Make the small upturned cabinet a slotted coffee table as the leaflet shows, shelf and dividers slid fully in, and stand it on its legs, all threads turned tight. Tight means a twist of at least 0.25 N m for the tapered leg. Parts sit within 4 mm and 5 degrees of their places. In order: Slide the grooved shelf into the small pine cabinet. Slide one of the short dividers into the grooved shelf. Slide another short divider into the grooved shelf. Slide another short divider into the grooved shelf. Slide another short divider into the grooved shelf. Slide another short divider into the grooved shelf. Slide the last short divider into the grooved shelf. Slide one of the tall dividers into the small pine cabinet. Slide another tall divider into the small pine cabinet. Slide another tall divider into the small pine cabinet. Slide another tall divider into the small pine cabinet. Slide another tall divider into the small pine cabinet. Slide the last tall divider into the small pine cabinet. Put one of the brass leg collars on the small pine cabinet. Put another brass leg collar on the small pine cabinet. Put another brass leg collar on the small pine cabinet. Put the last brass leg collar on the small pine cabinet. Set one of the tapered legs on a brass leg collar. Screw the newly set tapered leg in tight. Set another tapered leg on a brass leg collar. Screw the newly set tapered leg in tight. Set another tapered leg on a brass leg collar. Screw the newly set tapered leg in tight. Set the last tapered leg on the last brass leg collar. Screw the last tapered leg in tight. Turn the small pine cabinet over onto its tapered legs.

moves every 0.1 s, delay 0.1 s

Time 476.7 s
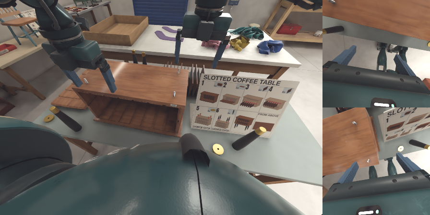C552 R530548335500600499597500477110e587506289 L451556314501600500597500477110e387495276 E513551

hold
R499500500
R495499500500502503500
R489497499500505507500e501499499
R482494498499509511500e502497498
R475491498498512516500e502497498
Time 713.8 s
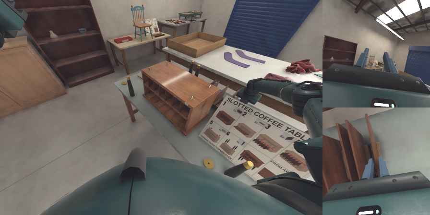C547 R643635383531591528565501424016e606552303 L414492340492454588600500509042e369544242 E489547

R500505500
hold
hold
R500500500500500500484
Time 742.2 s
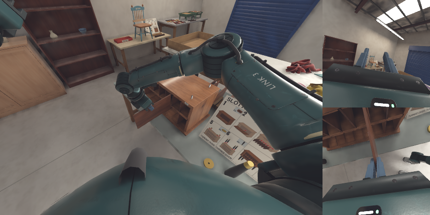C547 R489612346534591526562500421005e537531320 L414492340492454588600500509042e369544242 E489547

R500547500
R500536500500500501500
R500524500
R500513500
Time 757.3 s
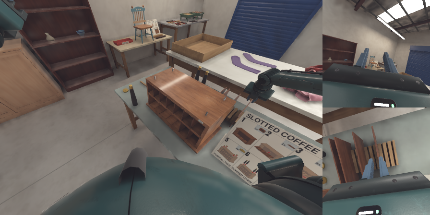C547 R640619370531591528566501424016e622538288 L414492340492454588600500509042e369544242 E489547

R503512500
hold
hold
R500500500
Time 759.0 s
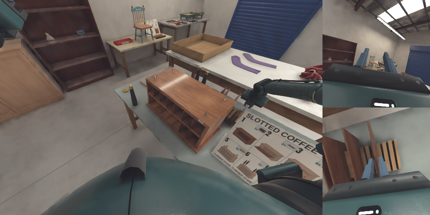C547 R641629371531590529566501425016e620542290 L414492340492454588600500509042e369545242 E489547

R500515500
R500513500
R500511500
R500506500
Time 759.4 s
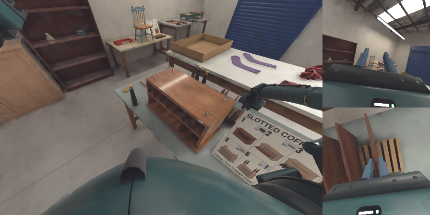C547 R641635371531591529566501425016e618545292 L414492340492454588600500509042e369544242 E489547

hold
R500500500
R500500500500500500484
hold
hold
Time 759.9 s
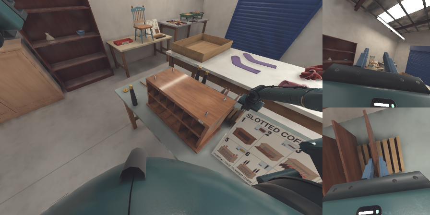C547 R641636371531591529566501425011e618545292 L414492340492454588600500509042e369544242 E489547

hold
hold
hold
R500490500
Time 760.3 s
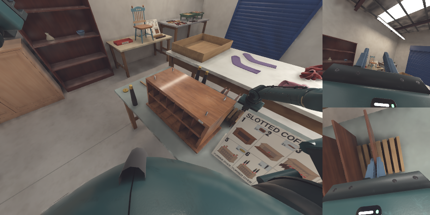C547 R641636371531591529566501425005e618545292 L414492340492454588600500509042e369544242 E489547

R501479500
R501471500
R500467500
R500459500
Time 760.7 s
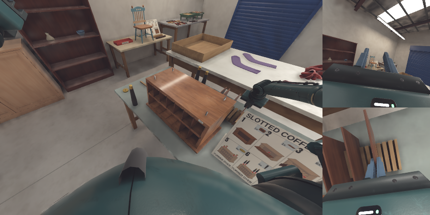C547 R641625371531591529566501425005e621541288 L414492340492454588600500509042e369544242 E489547

R500452500
R500450500e508485487
R500453500
R500464500
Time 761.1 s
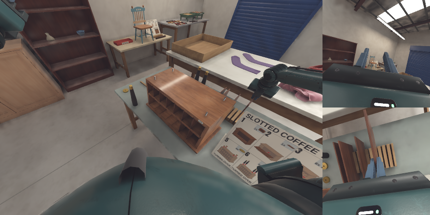C547 R641605371531591529566501425005e625536282 L414493340492454588600500509042e369545242 E489547

R500477500
R500488501
hold
R500499500
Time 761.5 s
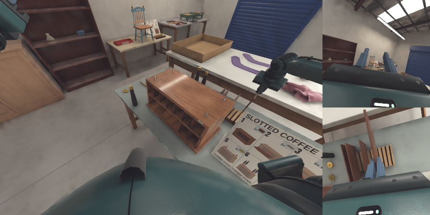C547 R641598371531591529566501425005e625535281 L414493340492454588600500509042e369545242 E489547

R500500500
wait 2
R495489499
R490476497
R485463495
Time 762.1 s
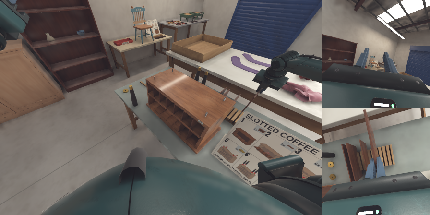C547 R639594370531591529566501425005e626534280 L414493340492454588600500509042e369545242 E489547

R482456495
R479453495
R476453494
R469457491e498488500
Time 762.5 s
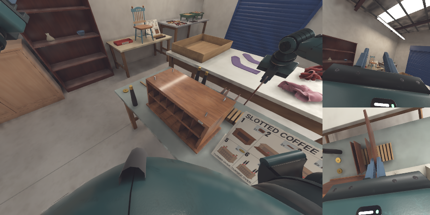C547 R630574368531591529566501425005e627532279 L414493340492454588600500509042e369545242 E489547

R462466489
R455478488
R450490487
R448497486499501500500
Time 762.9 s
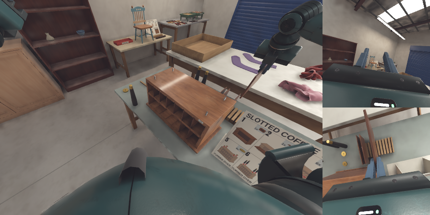C547 R611562362531591529566501425005e625527280 L414492340492454588600500509042e369544242 E489547

R447500486
R447501486
R447501485500500500500e488488516
R447500485
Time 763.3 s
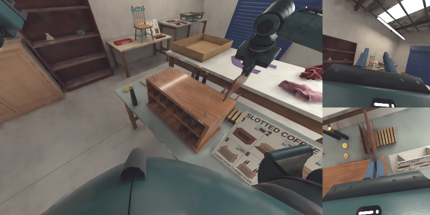C547 R588563356532591528565501424005e621524286 L414492340492454588600500509042e369545242 E489547

R447500486
R448500486
R448500486e475486524
R448500486e472485524
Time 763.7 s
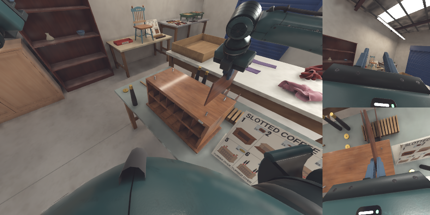C547 R565563350532591528565501424005e612518296 L414493340492454588600500509042e369545242 E489547

R448500486500501500500e468487525
R448500486e465488525
R448500486e462485522
R448500486e458480518
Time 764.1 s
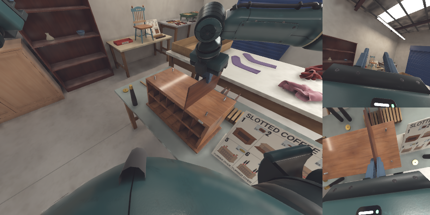C547 R542563344532591527564500423005e596512307 L414492340492454588600500509042e369545242 E489547

R448500486e456481515
R448499486e454488515
R448499486
R448500486
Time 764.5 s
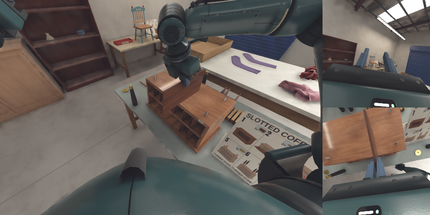C547 R519562337532591527564500423005e576506314 L414492340492454588600500509042e369545242 E489547

R448502486
R450508486
R455518487
R468533491
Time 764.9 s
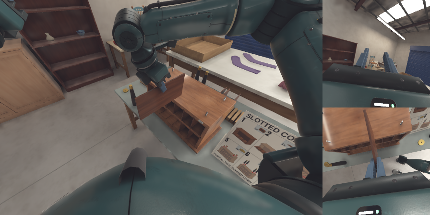C547 R498566331532591527564500423005e555508317 L414492340492454588600500509042e369545242 E489547

R482546496500500501500
R493552499
R499553500
R501554500e492525505
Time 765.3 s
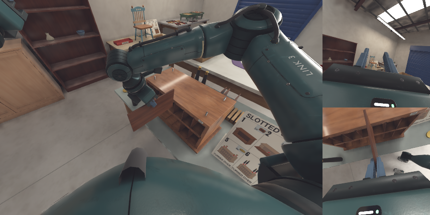C547 R493588330531591526564500423005e548519320 L414492340492454588600500509042e369545242 E489547

R500554500e491527504
R500553500e490529503
R500553500
R500551500
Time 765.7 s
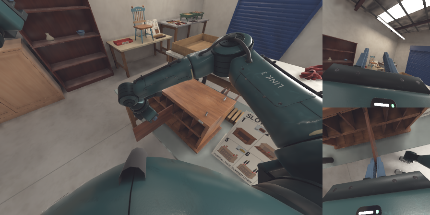C547 R493612330532591526564500423005e544532321 L414492340492454588600500509042e369544242 E489547

R500547500
R500536500
R499524500
R500512500
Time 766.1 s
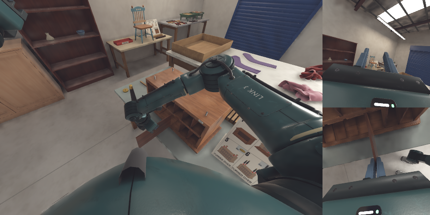C547 R493628330532591526564500423005e541542321 L414492340492454588600500509042e369544242 E489547

R500504499
R500500500
hold
hold
R500488500e501490501
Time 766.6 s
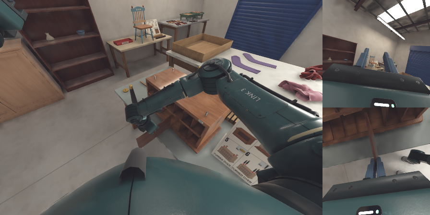C547 R493629330531591526564500423005e541543321 L414492340492454588600500509042e369544242 E489547

R500475500e503480502
R500462500
R501454500
R501450499500501499500
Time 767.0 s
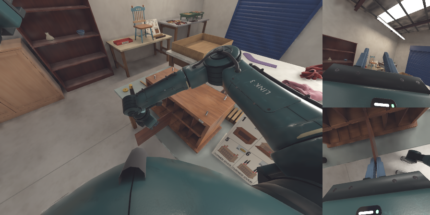C547 R493613330531591527564501423005e544532321 L414491340492454588600500509042e369544242 E489547

R500448499
R500448500e506469497
R500448500e507469496
R500448500e505470494
